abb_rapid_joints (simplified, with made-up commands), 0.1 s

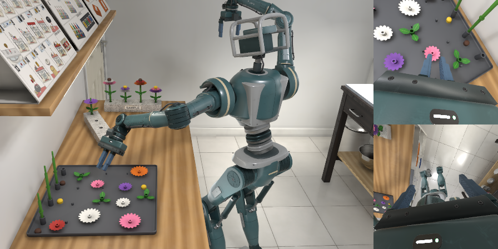R joints 160 15 -131 67 -26 108 -143, 395 -132 485, 0 0 -100, 0 -100 0, 110. L joints 76 120 -99 105 -134 80 112, 113 741 74, -30 65 -70, 91 42 0, 20. Torso joints 385. Base. Camera -1088 1168 899, 73 -51 -45, -56 -83 4
T_ROB_R: MoveAbsJ [159.8,14.7,-130.9,66.7,-26.0,108.5,-142.9], v10, fine, tool0;
T_ROB_R: g_MoveTo 110.0;
T_ROB_L: MoveAbsJ [75.7,120.4,-98.7,104.6,-134.2,80.0,111.6], v10, fine, tool0;
T_ROB_L: g_MoveTo 19.5;
Set_torso [385.3];
Set_base [0.0,0.0,0.0];

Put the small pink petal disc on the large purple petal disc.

T_ROB_R: MoveAbsJ [159.7,14.6,-130.9,66.2,-26.0,108.8,-143.0], v20, fine, tool0;
T_ROB_L: MoveAbsJ [75.6,121.1,-98.8,104.1,-133.9,79.9,111.7], v100, fine, tool0;
Set_torso [383.5];
Set_base [-0.1,0.0,0.0];
